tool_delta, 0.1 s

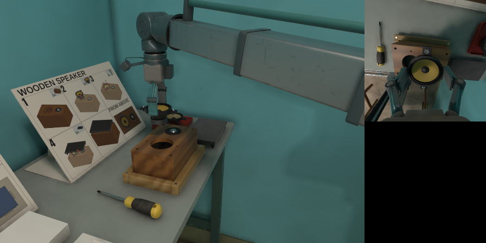R -75 277 745, 0 100 0, 21 0 98, 79. Base. Camera 466, -1 40 92, 100 1 0

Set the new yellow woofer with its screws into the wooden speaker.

R481456503500500505491 B500500500
